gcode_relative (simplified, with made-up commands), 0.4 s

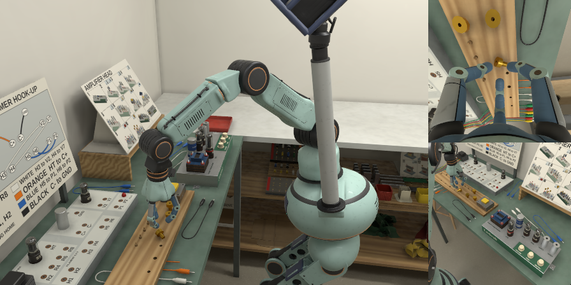R 376 457 942, 4 -2 -100, -83 55 -5, 31, tips 0 -23 146, 20 12 147, -20 12 146. Base. Camera -87 1375 1668, 27 -86 -42, -96 -29 -1

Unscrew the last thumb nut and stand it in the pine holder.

G91 G1 X1.9 Y-0.8 Z3.2 A1.4 B1.3 C0.0 S31.0
